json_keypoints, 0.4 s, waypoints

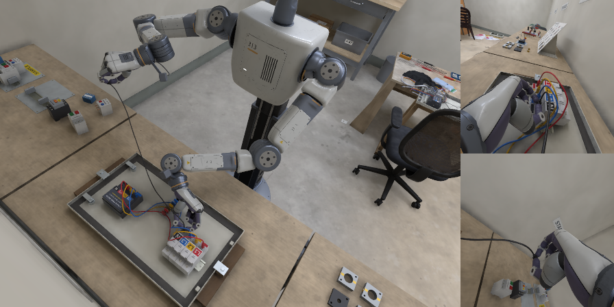R 502 -376 324, 36 -49 -80, 85 -18 49, 0, tips 18 36 107, 19 55 109, 7 45 63, -10 43 56, -22 41 51. L 650 114 83, 72 30 -62, 35 -93 -4, 0, tips 20 -37 106, 19 -56 108, 7 -45 63, -10 -43 56, -22 -42 51. Base. Camera 938 361 942, -58 -29 -76, -58 80 14
{"right": {"points": [459.8, -317.0, 420.0, 494.0, -373.9, 319.6, 511.0, -377.6, 329.4], "thumb": [18.2, 35.7, 106.8], "index": [19.0, 54.8, 108.9], "middle": [6.5, 44.7, 62.5], "ring": [-10.0, 42.8, 55.7], "little": [-21.7, 41.4, 50.9]}, "left": {"points": [563.0, 77.4, 157.7, 653.4, 104.2, 82.9, 646.4, 122.9, 83.7], "thumb": [19.6, -36.5, 106.4], "index": [18.7, -55.8, 108.2], "middle": [6.6, -44.9, 62.8], "ring": [-9.8, -42.5, 56.0], "little": [-21.8, -41.7, 50.8]}, "base": [0.0, 0.0, 0.000]}

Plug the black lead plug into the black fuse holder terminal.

{"right": {"points": [461.1, -316.6, 419.6, 494.6, -373.6, 319.1, 511.7, -377.4, 328.9], "thumb": [21.8, 59.7, 88.8], "index": [23.7, 32.0, 90.2], "middle": [6.5, 44.7, 62.4], "ring": [-10.2, 42.6, 55.7], "little": [-21.3, 41.4, 51.0]}, "left": {"points": [563.5, 79.2, 149.5, 653.4, 105.0, 73.6, 646.4, 124.3, 74.6], "thumb": [21.3, -59.3, 89.8], "index": [23.6, -34.2, 91.3], "ring": [-10.2, -41.9, 56.3], "little": [-21.5, -41.8, 50.7]}, "base": [0.0, 0.5, 0.000]}
